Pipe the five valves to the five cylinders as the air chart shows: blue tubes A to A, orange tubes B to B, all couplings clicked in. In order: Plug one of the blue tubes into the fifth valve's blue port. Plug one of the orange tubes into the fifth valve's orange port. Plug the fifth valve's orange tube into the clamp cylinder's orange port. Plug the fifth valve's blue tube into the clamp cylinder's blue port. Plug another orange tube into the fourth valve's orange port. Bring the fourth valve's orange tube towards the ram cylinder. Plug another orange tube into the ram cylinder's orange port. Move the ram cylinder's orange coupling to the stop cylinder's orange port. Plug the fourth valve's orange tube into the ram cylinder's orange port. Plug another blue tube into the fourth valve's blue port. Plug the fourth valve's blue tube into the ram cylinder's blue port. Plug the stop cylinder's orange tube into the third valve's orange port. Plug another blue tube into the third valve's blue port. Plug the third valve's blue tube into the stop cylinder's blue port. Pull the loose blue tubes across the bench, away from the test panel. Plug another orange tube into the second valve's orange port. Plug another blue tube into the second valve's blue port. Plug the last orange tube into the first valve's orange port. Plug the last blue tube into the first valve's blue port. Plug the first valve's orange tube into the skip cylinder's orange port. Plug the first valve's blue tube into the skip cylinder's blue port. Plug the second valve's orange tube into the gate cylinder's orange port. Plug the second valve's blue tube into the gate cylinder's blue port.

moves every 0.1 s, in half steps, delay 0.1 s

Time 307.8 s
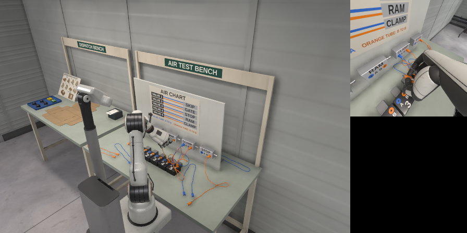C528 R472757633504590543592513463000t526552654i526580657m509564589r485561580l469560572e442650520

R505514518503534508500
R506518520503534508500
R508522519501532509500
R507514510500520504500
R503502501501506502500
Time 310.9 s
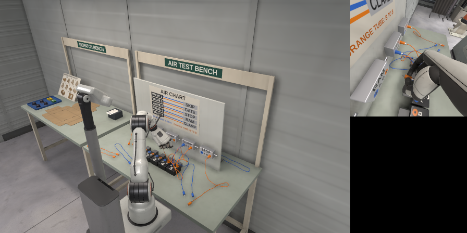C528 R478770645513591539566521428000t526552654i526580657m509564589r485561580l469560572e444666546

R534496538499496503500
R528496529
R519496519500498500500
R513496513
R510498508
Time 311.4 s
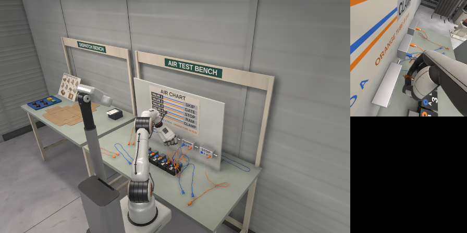C528 R486770654509593536567521429000t526552654i526580657m509564589r485561580l469560572e448673553

R506498506
R505498504
R506498506
R508498505
R508498505
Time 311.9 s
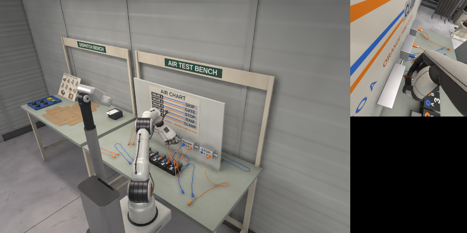C528 R487770656510593536568521429000t525552654i526580657m509564589r485561580l469560572e449675555

R507498503
Rt503519491
hold
hold
R506500506
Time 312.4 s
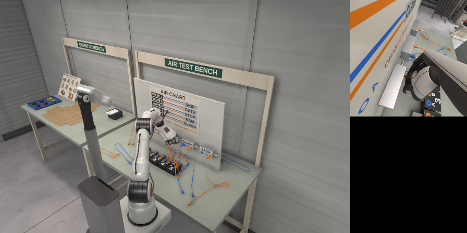C528 R488770657510593536567521429000t524552654i526580657m509564589r485561580l469560572e449675555

R507500507
R510500508
R510500512
R511500514
R511500514
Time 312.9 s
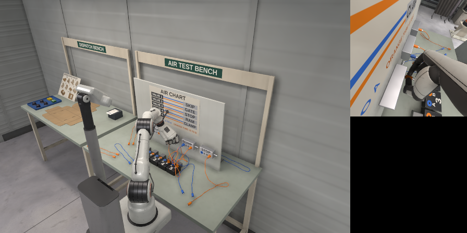C528 R488770657510593536567521429000t523552654i526580657m509564589r485561580l469560572e449676556

R509498511
R508498512
R508498512
R508498512
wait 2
R507498507t503509496i502489495
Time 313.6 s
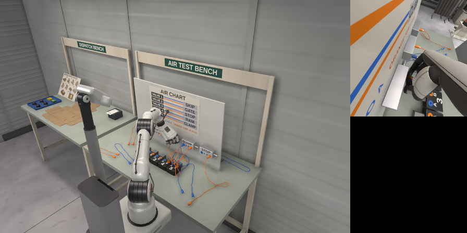C528 R489770658510593537567521429000t522553653i526581657m509564589r485561580l469560572e449677557

R505498504t501500500i500499500
R504498502t500499500i500501500
R502500499t500498500i500501500
Rt500497500i500501499
Rt500497500i500502500
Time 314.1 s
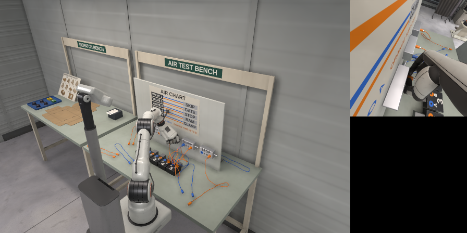C528 R489770659510592537568521429001t522552653i525583657m509564589r485561580l469560572e449677556

R501494497t501490501i499509500m500498506r500499502l501498504
R501484494t502492501i499510500m500497510r500497509l500498504
R505472492i499507500m500497511r500499507l501497508
R506464491t502498501i500501500m499500509r500499504l500499505
R503458486t502498500i500498500m499501507r500500503l500500504
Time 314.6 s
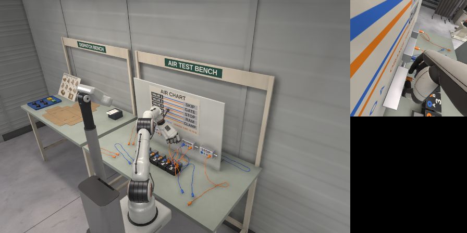C528 R490766658510593537568521429013t523542654i524593657m509561599r486559587l469557578e450675556

R496452479r500500503l501500502
R487454473t501500500r500500503l501500502
R482462471t500501500r500500503l501500502
R483472473m500500501r500500503l500500502
R487482480
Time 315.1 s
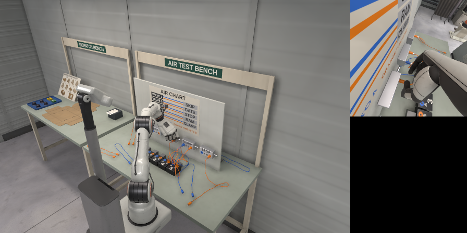C528 R487755652510592537568521430014t525542655i524592657m509562605r486558591l469557582e448669549

R492490488r500499502l501499501
Rl501499501
Rl501499501
hold
R501496497
R501484494500496500500
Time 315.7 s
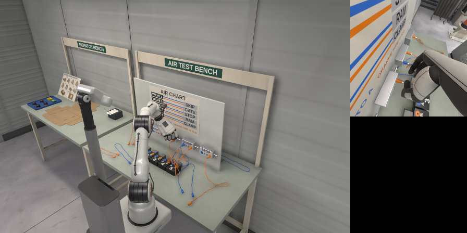C528 R486754651510593536568521429013t525542654i524592657m509561605r486557594l470555584e448666547

R502470489502490499500
R505468482503482501500
R506474477503476501500
R507482474504470500500
R506488472504466500500
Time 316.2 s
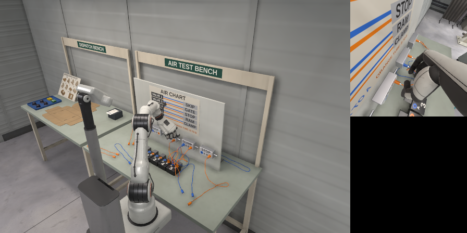C528 R486748648505592539576522439013t525542654i524592657m509561605r486557594l470555584e448661540

R508492471504464500500
R508494471504464500500
R507496470504464500500
R507498470504464500500
R507500470504464500500
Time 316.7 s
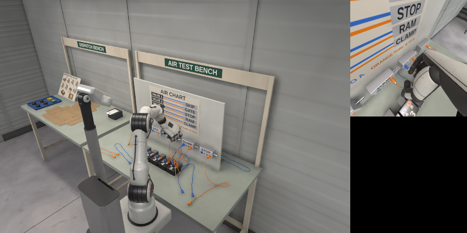C528 R488747641490590542593523472013t525542654i524592657m509561605r486557594l470555584e449651523

R507500470504466500500
R508500468504464500500
R509498470504464500500
R509500470506464501500
R508500468506466501500
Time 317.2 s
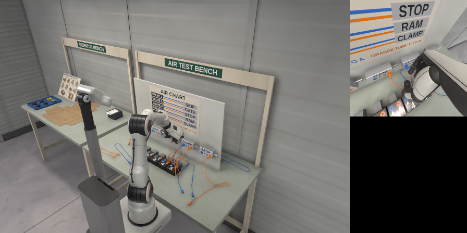C528 R489748633476589540597523507013t525542654i524592657m509561605r486557594l470555584e449646509

R508500468504466500500
R508500471504468500500
R507500474503470501500
R506500477503474501500
R506498477503476501500
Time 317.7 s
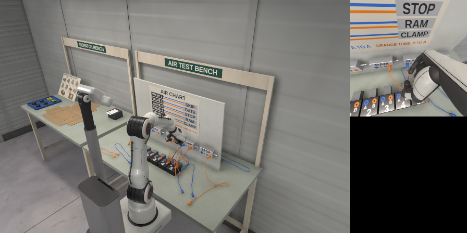C528 R490748626465587534590522536013t525542654i524592657m509561605r486557594l470555584e450644501

R505500478503476501500
R506498480504478500500
R506498480503478501500
R505498478503478501500
R504498481503476501500
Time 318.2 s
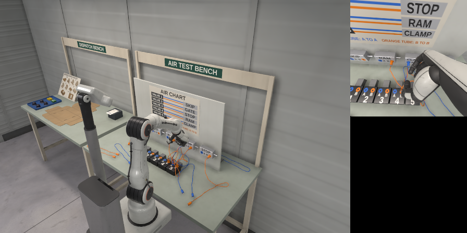C528 R490748621459587528582521554013t525542654i524592657m509561605r486557594l470555584e450644498

R506500480504476500500
R505500478504474500500
R505500475503472501500
R506500472503470501500
R508500471504468500500
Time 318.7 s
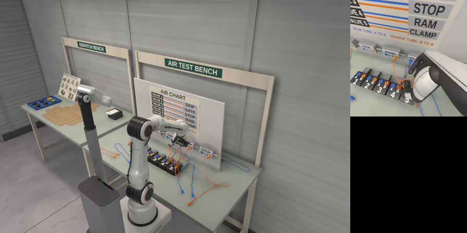C528 R491748615453586519564519574013t525542654i524592657m509561605r486557594l470555584e451644498

R507498470504466500500
R507500470506464501500
R505502468504462502500
R505502468503462501500
R508504468503462501500
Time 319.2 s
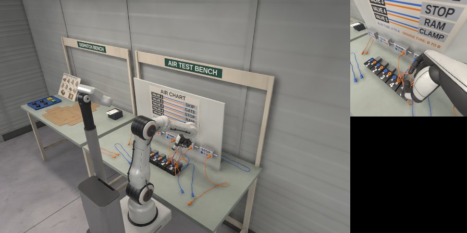C528 R493749606449586507537514592013t525542654i524592657m509561605r486557594l470555584e456645500

R505504468503464501500
R505504468503464501500
R505504468504462502500
R505508468504462502500
R505508468503462501500
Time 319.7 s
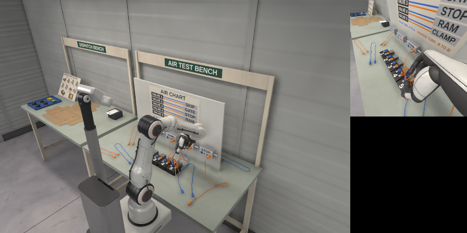C528 R494749599449586495507510599013t525542654i524592657m509561605r486557594l470555584e463647505

R505508468503462501500
R505510468503462501500
R504512466503462501500
R503512467503462501500
R502512470501462502500
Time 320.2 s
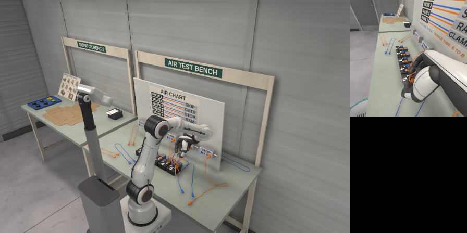C528 R496752589455587481469505595013t525542654i524592657m509561605r486557594l470555584e470650510

R503516472500464500500
R502518470502464499500
R503518467503462501500
R502520470503462501500
R503522472502462499500
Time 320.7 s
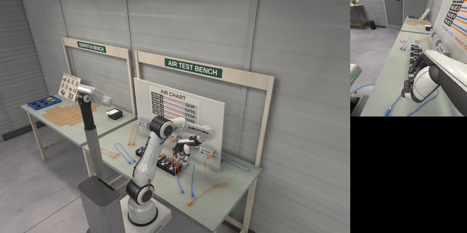C528 R498757580464589470439502579013t525542654i524592657m509561605r486557594l470555584e476654515

R502524470502462499500
R502526470503462501500
R500530471501462502500
R501530473500464500500
R501532473502464499500
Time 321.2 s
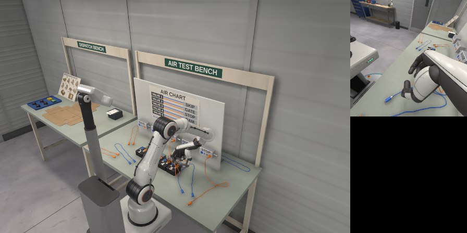C528 R499765573477590463415500553013t525542654i524592657m509561605r486557594l470555584e480658521

R500536471503462498500
R500538471503462498500
R501542473503464501500
R503540475503468501500
R501526483502478499500
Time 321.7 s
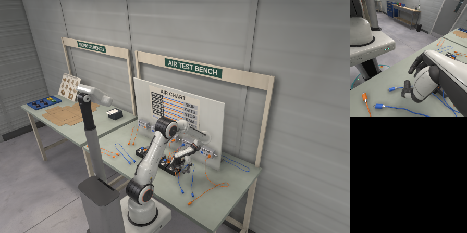C528 R500775566490591461402499522013t525542654i524592657m509561605r486557594l470555584e481661526

hold
hold
hold
R500524488502486499500
R500550478503472501500
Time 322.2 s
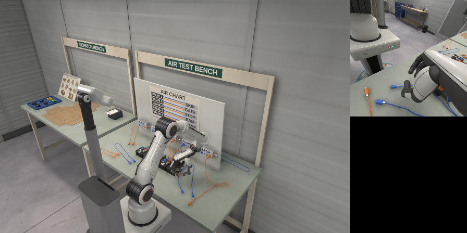C528 R501778565494592461401500514013t525542654i524592657m509561605r486557594l470555584e481662527

R499562477503470501500
R502558482503476498500
R500548488503484498500
R499536491502490499500
R500524496
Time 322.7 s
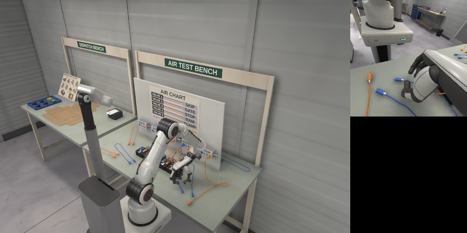C528 R501792560503593462400500493013t525542654i524592657m509561605r486557594l470555584e483666533

R501512497
hold
hold
R499498498
hold
hold
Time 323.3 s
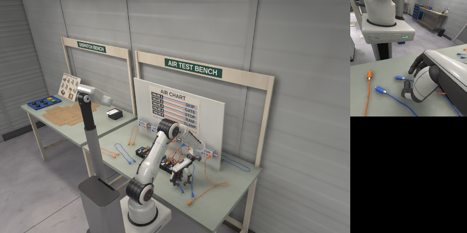C528 R502796560504593463400500491013t525542654i524592657m509561605r486557594l470555584e484668534

hold
R501500483501506502500
R503504467501510502500
R505510463501510502500
R502516470500508500500
R501522480500506500500
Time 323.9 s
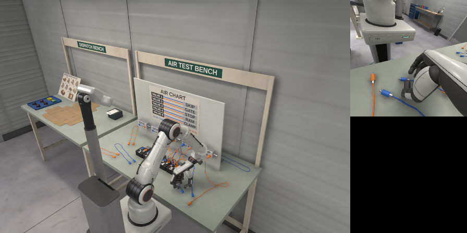C528 R502798554500593463400499497013t525542654i524592657m509561605r486557594l470555584e485667532

R500524488
R500520493
R500512496502500499500
R499506498
hold
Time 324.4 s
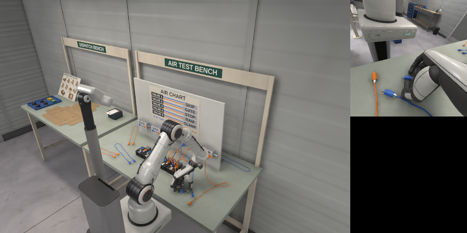C528 R502803552500593463400499499013t525542654i525592656m509561605r486557594l470555584e488669532

R499502498
Rt499500500
hold
hold
Rt499504500i500495500
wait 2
Rt500502501i501496501
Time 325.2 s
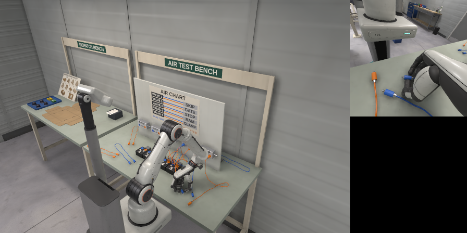C528 R502803552500593463400500499008t525545654i525588656m509561605r486557594l470555584e488669532

Rt500502501i501496501
Ri501495500
Rt500503500i500495500
Rt500503500i500495500
Rt499504500i500495500
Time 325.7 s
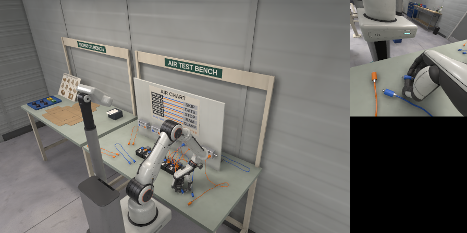C528 R502803552500593463400500499002t525548654i526582657m509561605r486557594l470555584e488669532

Rt499501499i500498499
Rt500505497i501495496m500500496r500500496l500501497
Rt501509495i502491494m500500495l501501496
Rt501510496r500500496
R499500498t500510496i501491496m500500495r500500496l501501496
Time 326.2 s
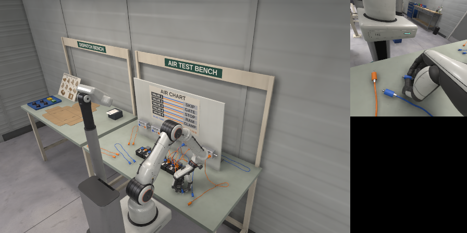C528 R502803552500593463400500499000t525549653i526580655m509561601r486557590l470556581e488669532

Rt500507498i501494498m500500496r500500496
Rt500508498i501493498m500500496r500501496l500501497
Rt500509497i501492497m500500496r500501496l500501497
Rt500510496i501490496m500500496r500501496l500501497
Rm500500496r500501496l500501497
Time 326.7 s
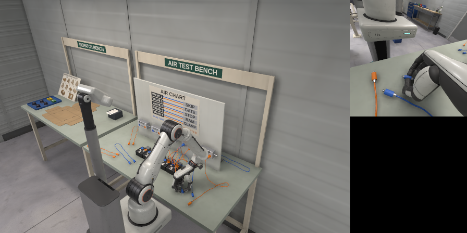C528 R502803552500593463400500499000t525550654i526580656m509562595r486558584l469558576e488669532

Rt500511496i502489495m500501496r500501497l500501497
Rr499501497
hold
Rm500502499r499502499
R501498497t501517492i503485492m500501500
R501492497t502521490i504481489m500501500
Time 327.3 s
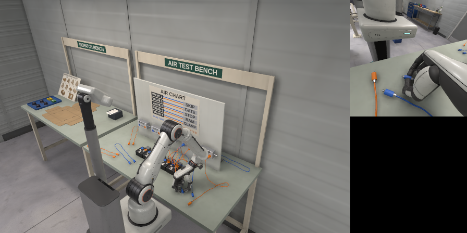C528 R502803552500593463400500499000t525550654i526579656m509563590r485559580l469559573e488669532

R499484498t502520491i504482490m500500499r500501499
R499476498t501515493i503486493m500501498r500501498l500501499
R499468498t500510495i502490495r500502498l500501498
R499460498t500509496i502490496r500501499l500500499
R499460498
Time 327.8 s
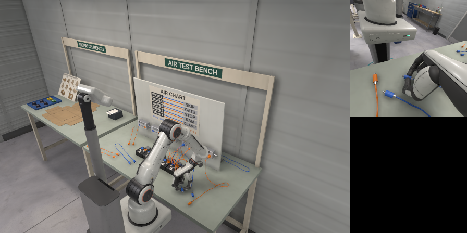C528 R502798552500593464400500499000t525551655i526579657m509565588r486561579l468560571e486666530

R499466498t500512494i502488494m500500501l501499501
R501476497t501514493i503486492
R501486497
R499494498t500511495i501489494
Rt500510495i500490495
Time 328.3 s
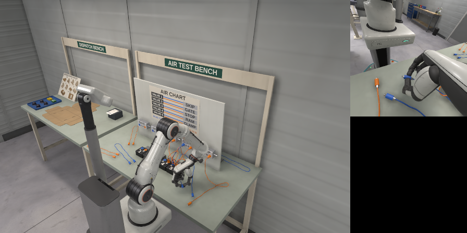C528 R502791552500593464400500499000t525550655i527579657m509565589r486562579l468559572e483663527

R499498498
hold
hold
R495482503502502499500
R488466508504506495500
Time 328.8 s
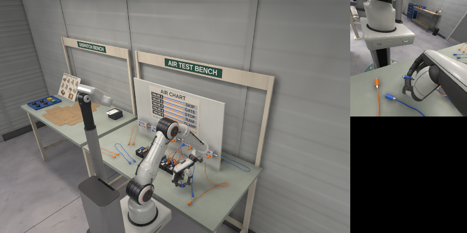C528 R502790552500593463400500499001t525550655i526579657m509565589r486562579l468559572e483663527

R476458518508510490500
R466458529513514487500
R460460538518518484500
R458462542520520483500t500512494i502488494m500499500
R458466542521522481500t501514493i503486493
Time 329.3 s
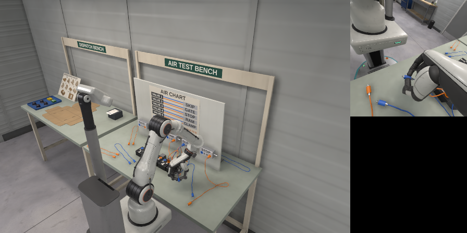C528 R496781559506596471401509510001t525550655i526579657m509565589r486562579l468559572e472654519

R458470542521522481500t501517492i503484491
R460474541524522482500t502519491i504483490
R461474542524522482500t502521489i504481488
R467476541523522480500i504480488
R468476542523522480500
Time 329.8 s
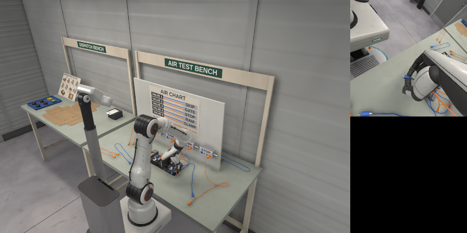C528 R486773572520597486408523533000t525551655i526579657m509564589r486562579l468559572e457646505

R470478538523522480500
R472480537525522479500
R475482538523520480500
R476482540523520480500
R479482537523520480500
